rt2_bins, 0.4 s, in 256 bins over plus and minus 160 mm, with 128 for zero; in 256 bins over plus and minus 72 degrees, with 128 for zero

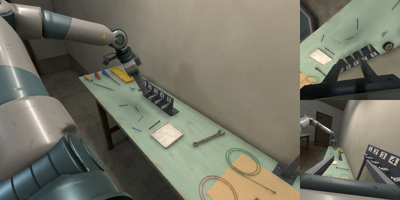R 488 -107 340, 31 95 -11, 95 -29 12, 128. L 480 598 142, 38 -13 -92, 41 91 4, 64. Camera 108 71 537, 50 64 -59, 79 -62 0

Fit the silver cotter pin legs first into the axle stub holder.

0 127 127 128 128 128 128 0 107 127 142 124 118 129 127
